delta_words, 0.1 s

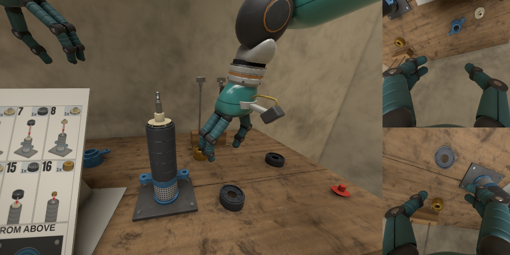R 77 149 267, -11 98 17, -85 -1 -52, 73, tips 0 -46 146, 12 44 146, -12 45 147. L -311 -53 341, 10 93 37, -98 1 22, 73, tips 0 46 145, 12 -44 146, -12 -45 146. Base. Head -10 20. Camera 279, 0 35 94, 100 0 0

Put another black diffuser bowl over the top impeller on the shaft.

R right 16 down 30 near 27 tipnear 2 ccw 9 tipright 2 close 1t500500500i500500500m500500500 L right 0 open 1t500500500i500500500m500500500 B500500500 E500500
